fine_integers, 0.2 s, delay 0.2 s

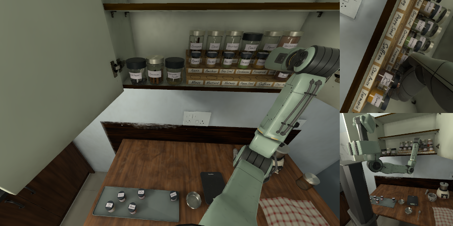R 819 -201 829, 79 -55 -26, 57 82 1, 29, tips 19 23 149, 19 88 150, 8 54 76, -13 52 68. Base. Head 24 38. Camera 109 35 1004, 72 32 -62, 40 -92 0
81911,-20133,82913,5596,17723,-4198,2909,1929,2270,14865,1929,8809,15018,813,5369,7593,-1333,5193,6772,0,0,0,4150,6640

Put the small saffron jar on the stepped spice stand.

81899,-20125,82930,5597,17721,-4198,4011,1931,1410,14863,1926,9646,15022,813,5180,8756,-1327,4949,7662,11,-3,0,4146,6640
